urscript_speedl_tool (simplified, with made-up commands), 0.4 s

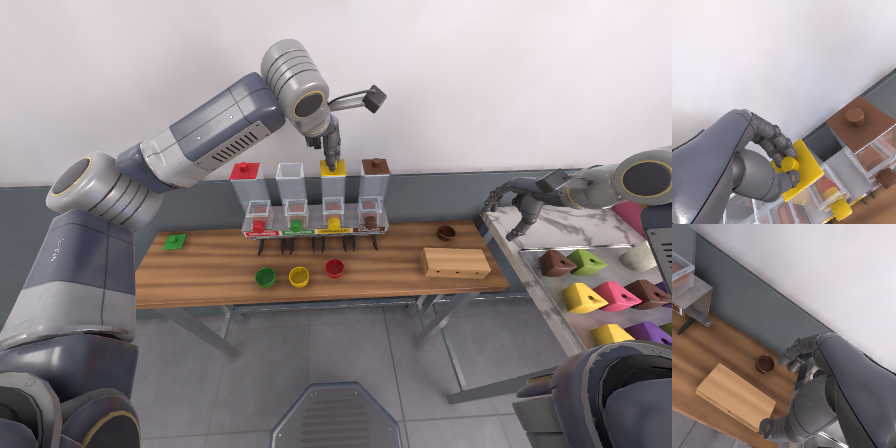R 359 377 336, -8 100 -2, -5 1 100, 67, tips 15 5 124, 24 87 126, 6 87 125, -10 41 66, -22 39 59. L -10 303 448, 9 99 5, -7 6 -100, 10, tips 17 -33 125, 25 -60 126, 6 -57 124, -10 -43 56, -22 -41 51. Base. Camera 1420, 0 76 65, 100 0 0

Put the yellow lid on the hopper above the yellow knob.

right: speedl(in_tool([0.000, 0.000, 0.000, 0.00, 0.00, 0.00]), a=5)
right: rq_move(76)
right: set_thumb([0.000, 0.000, 0.000])
right: set_index([0.000, 0.000, 0.000])
right: set_middle([0.000, 0.000, 0.000])
right: set_ring([0.000, 0.000, 0.000])
right: set_little([0.000, 0.000, 0.000])
left: speedl(in_tool([-0.001, -0.001, 0.006, 0.00, 0.00, 0.00]), a=5)
left: rq_move(223)
left: set_thumb([-0.002, 0.042, 0.011])
left: set_index([0.004, -0.021, 0.006])
left: set_middle([0.000, -0.025, 0.012])
left: set_ring([0.000, 0.000, 0.000])
left: set_little([0.000, 0.000, 0.000])
set_base([0.000, 0.000, 0.000])
